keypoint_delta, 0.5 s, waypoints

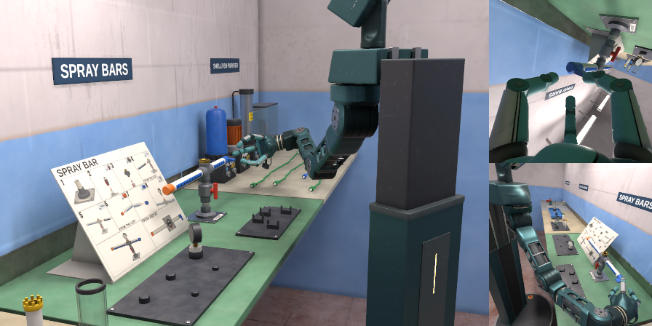R -20 328 1802, -85 13 -51, 48 -20 -85, 46, tips 0 -31 152, 27 16 152, -27 16 153. Base. Camera 504, 0 20 98, 100 1 0

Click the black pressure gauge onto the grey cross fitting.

R500370500503499496498501504t500500500i500500500m500500500 B500500500
